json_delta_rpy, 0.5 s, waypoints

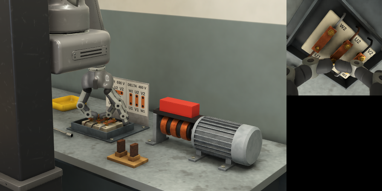R 445 252 56, 2 -2 -100, 62 -78 3, 2, tips 0 -15 159, 30 95 176, 0 11 161, -30 96 176. Base. Camera -714 -910 573, 74 62 -26, 64 -77 1

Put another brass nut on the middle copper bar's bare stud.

{"arm": {"position": {"x": -0.9, "y": 0.1, "z": -1.2}, "rotation": {"roll": 0.0, "pitch": 0.2, "yaw": -63.4}, "grip": 0.00, "thumb": {"thumb_x": 0.0, "thumb_y": 5.5, "thumb_z": -3.1}, "index": {"index_x": 0.0, "index_y": 0.5, "index_z": -0.1}, "middle": {"middle_x": 0.0, "middle_y": -8.4, "middle_z": -4.5}, "ring": {"ring_x": 0.0, "ring_y": -0.2, "ring_z": 0.1}}}
